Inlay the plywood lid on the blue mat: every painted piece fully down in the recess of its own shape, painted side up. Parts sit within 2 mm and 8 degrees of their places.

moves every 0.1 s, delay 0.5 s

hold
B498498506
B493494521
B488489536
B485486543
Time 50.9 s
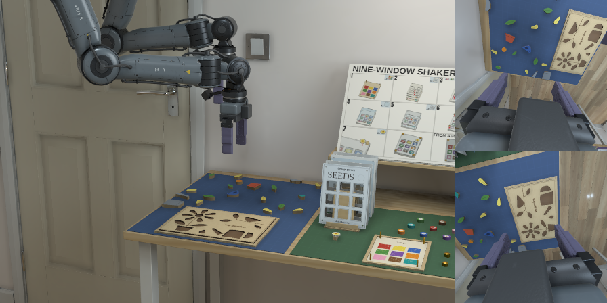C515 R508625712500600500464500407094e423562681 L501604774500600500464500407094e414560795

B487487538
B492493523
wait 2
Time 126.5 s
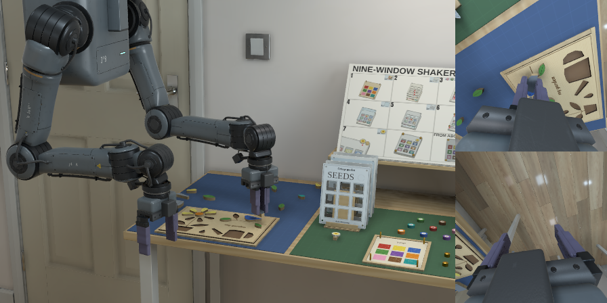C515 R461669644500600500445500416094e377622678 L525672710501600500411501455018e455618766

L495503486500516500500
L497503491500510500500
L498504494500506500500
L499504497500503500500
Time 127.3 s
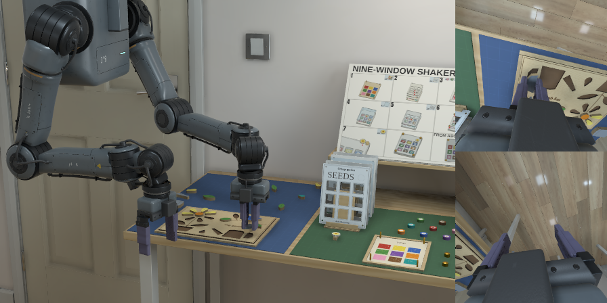C515 R461669644500600500445500416094e377622678 L518675689500600500406500533018e463612756

L500502500
L500504500
L500504500
L501504500
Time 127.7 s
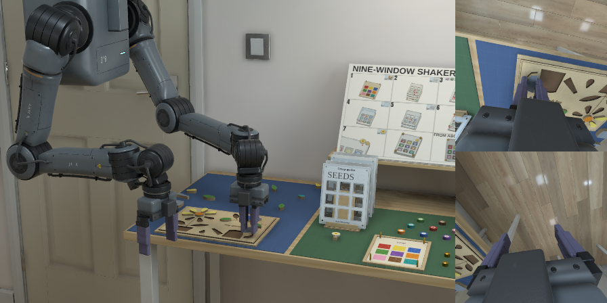C515 R461669644500600500445500416094e377622678 L518677688500600500407500536018e464611756

L501504500
L500504500
hold
L500501500
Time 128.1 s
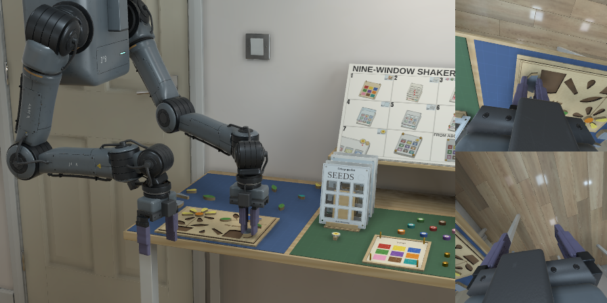C515 R461669644500600500445500416094e377622678 L517678688500600500407500536018e465611756

hold
hold
L500501500500500500510
L500501500500500500506
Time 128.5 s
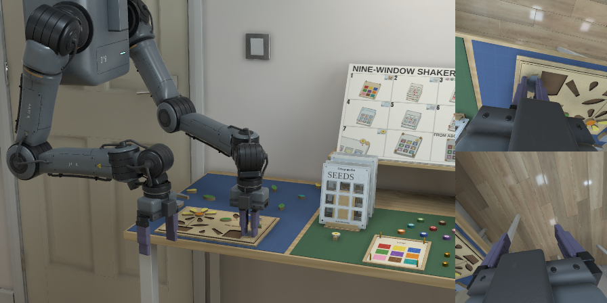C515 R461669644500600500445500416094e377622678 L518680688500600500407500536018e465611756

hold
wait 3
L500496500
L500488500
L501485503
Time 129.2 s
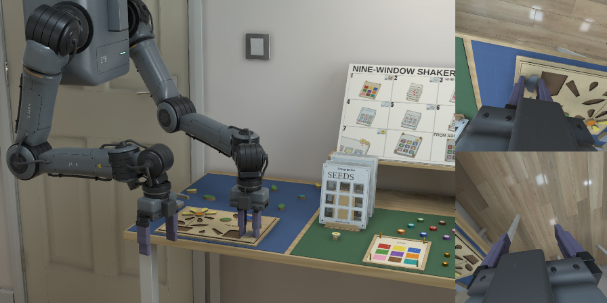C515 R461669644500600500445500416094e377622678 L518680688500600500407500536024e465611756

L504489508
L508493518500499500507
L513495530500498500500
L518497541500497500500
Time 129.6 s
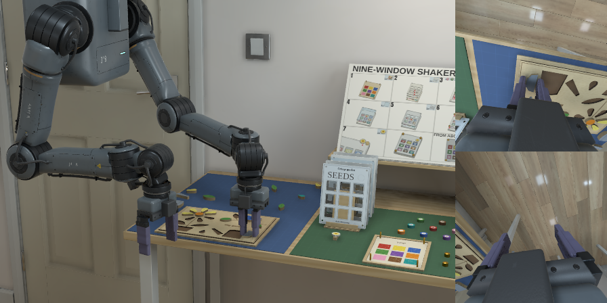C515 R461669644500600500445500416094e377622678 L518679688500600500407500536024e465611756

L523499550500497500500
L525499554500497500500
L525500555501497500500
L525500555501497500500
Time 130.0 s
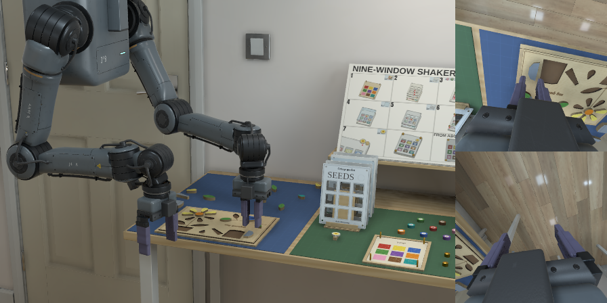C515 R461669644500600500445500416094e377622678 L520674694500600500406500535024e463612758

L525501555500496500500
L523501551500496500500
L520502545e511498514
L515502534500498500500
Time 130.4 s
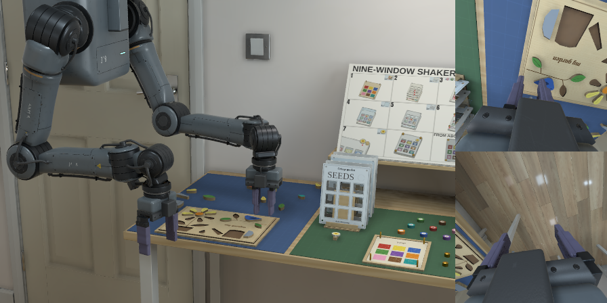C515 R461669644500600500445500416094e377622678 L531673719500600500405500530031e461617767

L511502522
L505503511
L502504504
L500504501
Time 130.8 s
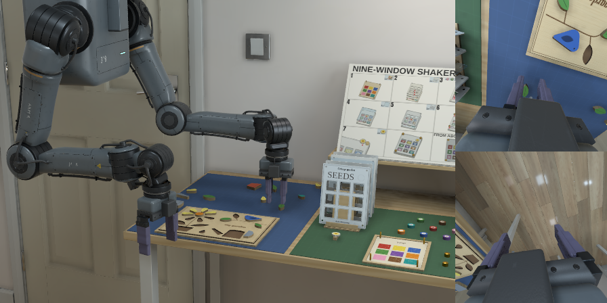C515 R461669644500600500445500416094e377622678 L541674742500600500403500526031e464617774

hold
hold
hold
L500506499500499500500
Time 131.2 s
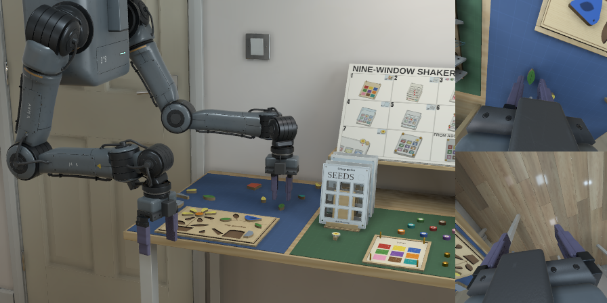C515 R461669644500600500445500416094e377622678 L544675748500600499403500524031e466616776

L500511499
L500512501
L500509500
L500506500
L500503500500500500469
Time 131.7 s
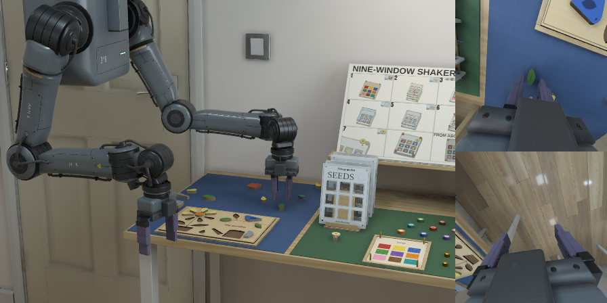C515 R461669644500600500445500416094e377622678 L544676748500600500403500524031e466616777

hold
hold
hold
hold
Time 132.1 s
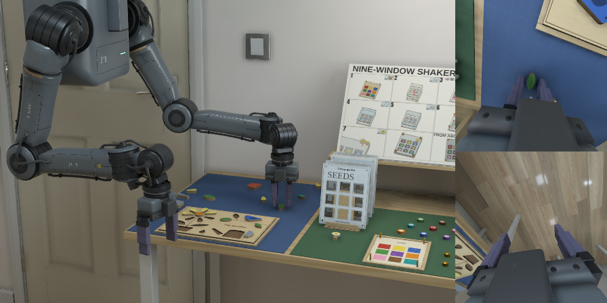C515 R461669644500600500445500416094e377622678 L544681748500600500403500523031e467616781

hold
hold
hold
L500499500
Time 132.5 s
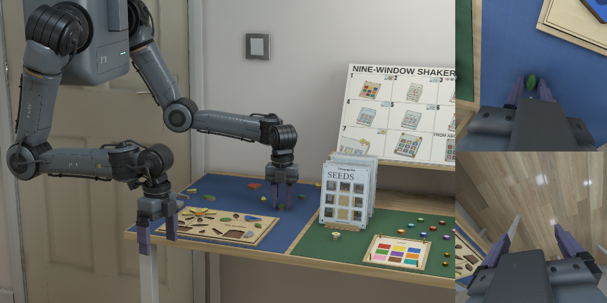C515 R461669644500600500445500416094e377622678 L544681748500600500403500523024e467616781

L500491500
L499483498
L491482491501497500500
L481486481501494500500
L466492470500491500500
L453497463500488500500
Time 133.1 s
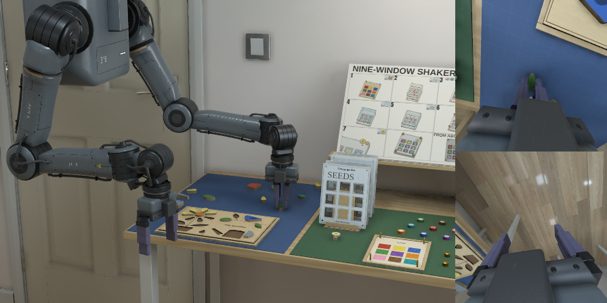C515 R461669644500600500445500416094e377622678 L544681748500600500403500523016e467616781

L444500466500486501500
L444502474500487501500
L455507483500490500500
L469510490500493500500
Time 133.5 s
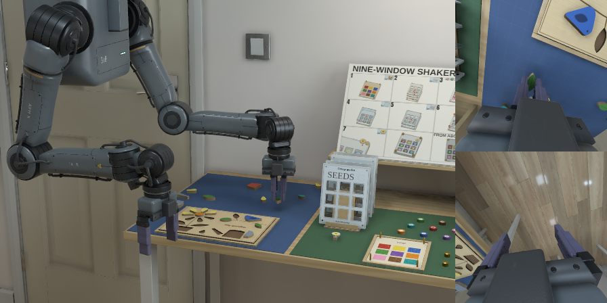C515 R461669644500600500445500416094e377622678 L540674744501600500402501519016e462618774

L485509496
L496507499
hold
hold
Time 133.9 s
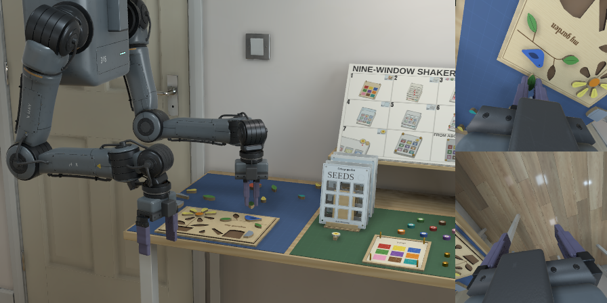C515 R461669644500600500445500416094e377622678 L517673729500600500400500500016e443623770

hold
L501502501500499500500
L501504501500498500500
L501505500500498500500
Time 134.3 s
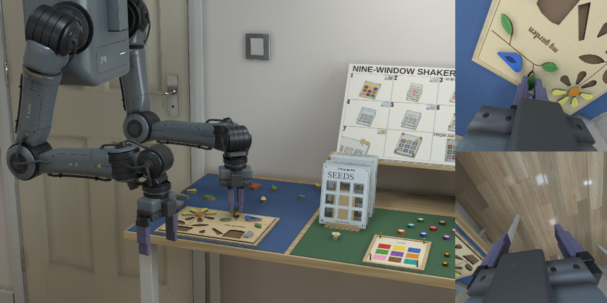C515 R461669644500600500445500416094e377622678 L509677727500600500400500493016e438624773

L500504500
L500504500
L500504500
L500504500
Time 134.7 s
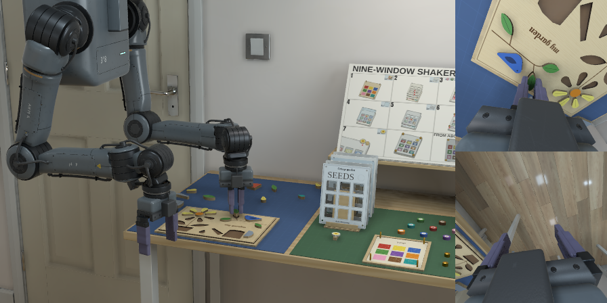C515 R461669644500600500445500416094e377622678 L509678727500600500400500492016e438624774

hold
hold
L500500500
hold
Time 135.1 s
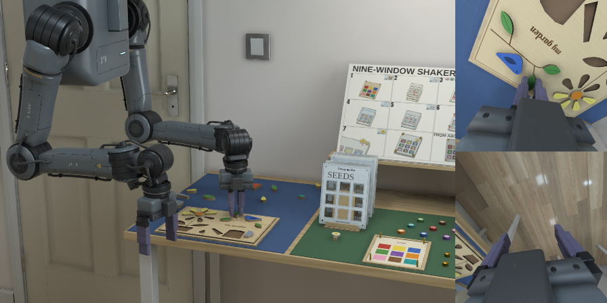C515 R461669644500600500445500416094e377622678 L509679727500600500400500491016e439624775

hold
hold
L500500500500500500510
L500500500500500500507
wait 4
L500497500
L500490500
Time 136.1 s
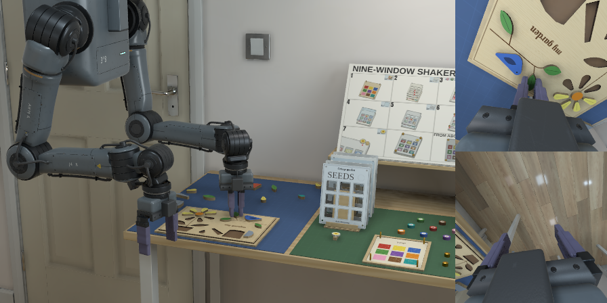C515 R461669644500600500445500416094e377622678 L509680727500600500400500491020e439624775

L501486501
L505490504500497500500
L509495509500494500522
L516496517500490500500
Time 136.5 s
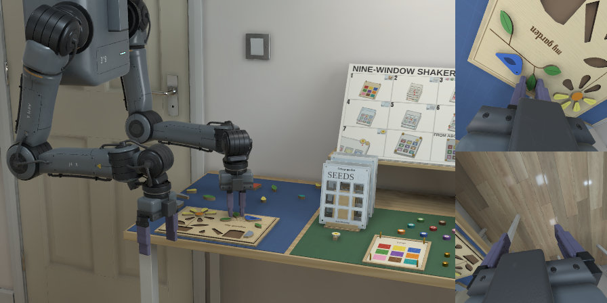C515 R461669644500600500445500416094e377622678 L509680727500600500400500491023e439624775

L523496524500485500500
L531496532500480500500
L537497539500476500500
L542498543500473500500
